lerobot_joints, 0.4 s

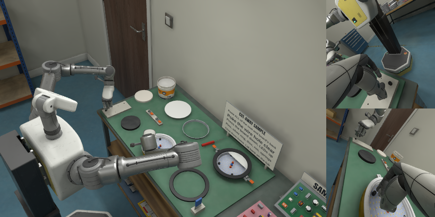R joints 89 53 -119 126 -4 -36 104, 530 -23 56, 14 15 -98, 65 73 21, 0, tips 22 47 87, 19 52 134, 7 47 81, -11 44 71. L joints 60 75 -64 95 126 -89 -103, 526 391 59, -1 0 -100, 67 75 -1, 7, tips 17 -34 122, 18 -68 124, 7 -47 80, -11 -43 72. Torso joints 660. Base. Camera -202 -1000 1402, 49 57 -66, 76 -65 0
{"right_j1.pos": 88.8, "right_j2.pos": 53.3, "right_j3.pos": -118.8, "right_j4.pos": 126.4, "right_j5.pos": -3.6, "right_j6.pos": -35.6, "right_j7.pos": 103.9, "right_grip.pos": 0, "right_thumb_x.pos": 22.5, "right_thumb_y.pos": 47.4, "right_thumb_z.pos": 86.7, "right_index_x.pos": 18.8, "right_index_y.pos": 51.8, "right_index_z.pos": 134.4, "right_middle_x.pos": 6.7, "right_middle_y.pos": 47.3, "right_middle_z.pos": 80.5, "right_ring_x.pos": -11.1, "right_ring_y.pos": 43.6, "right_ring_z.pos": 71.3, "left_j1.pos": 60.0, "left_j2.pos": 75.3, "left_j3.pos": -64.3, "left_j4.pos": 95.2, "left_j5.pos": 125.8, "left_j6.pos": -88.8, "left_j7.pos": -102.6, "left_grip.pos": 7, "left_thumb_x.pos": 16.9, "left_thumb_y.pos": -33.8, "left_thumb_z.pos": 122.5, "left_index_x.pos": 18.1, "left_index_y.pos": -67.7, "left_index_z.pos": 123.8, "left_middle_x.pos": 7.0, "left_middle_y.pos": -46.7, "left_middle_z.pos": 79.7, "left_ring_x.pos": -11.0, "left_ring_y.pos": -43.4, "left_ring_z.pos": 71.7, "t1.pos": 659.7, "forward.pos": 0.0, "left.pos": 0.0, "turn_left.pos": 0.0}

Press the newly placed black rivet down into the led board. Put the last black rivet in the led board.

{"right_j1.pos": 85.3, "right_j2.pos": 53.0, "right_j3.pos": -119.0, "right_j4.pos": 125.3, "right_j5.pos": -7.4, "right_j6.pos": -36.1, "right_j7.pos": 104.7, "right_grip.pos": 0, "right_thumb_x.pos": 22.9, "right_thumb_y.pos": 47.4, "right_thumb_z.pos": 86.4, "right_index_x.pos": 18.7, "right_index_y.pos": 51.6, "right_index_z.pos": 135.0, "right_middle_x.pos": 6.5, "right_middle_y.pos": 47.1, "right_middle_z.pos": 80.7, "right_ring_x.pos": -11.1, "right_ring_y.pos": 43.6, "right_ring_z.pos": 71.2, "left_j1.pos": 57.1, "left_j2.pos": 74.0, "left_j3.pos": -64.6, "left_j4.pos": 91.5, "left_j5.pos": 125.5, "left_j6.pos": -88.9, "left_j7.pos": -106.8, "left_grip.pos": 7, "left_thumb_x.pos": 17.0, "left_thumb_y.pos": -33.7, "left_thumb_z.pos": 122.5, "left_index_x.pos": 18.0, "left_index_y.pos": -67.7, "left_index_z.pos": 123.7, "left_middle_x.pos": 6.2, "left_middle_y.pos": -46.9, "left_middle_z.pos": 80.0, "left_ring_x.pos": -11.0, "left_ring_y.pos": -43.4, "left_ring_z.pos": 71.3, "t1.pos": 661.9, "forward.pos": -0.1, "left.pos": 0.0, "turn_left.pos": 0.0}
